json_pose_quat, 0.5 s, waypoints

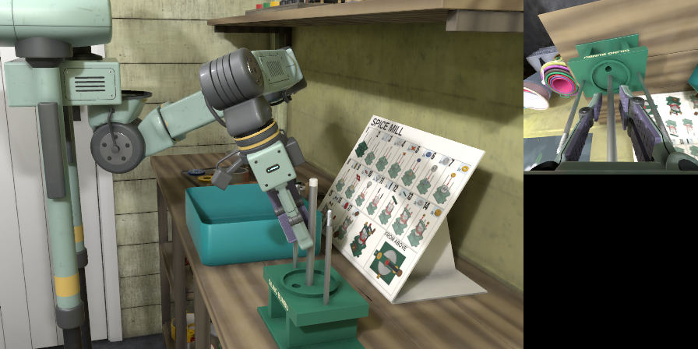R 462 -455 166, 41 -5 -91, 16 99 2, 28. Base. Camera 194 -1147 448, 28 93 -25, 96 -28 1
{"arm": {"position": [0.462, -0.455, 0.166], "rotation": [0.212, 0.083, 0.974, -0.009], "gripper": 0.028}, "base": [0.000, 0.000, 0.000]}

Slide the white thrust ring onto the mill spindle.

{"arm": {"position": [0.427, -0.392, 0.171], "rotation": [0.197, 0.065, 0.978, -0.005], "gripper": 0.039}}
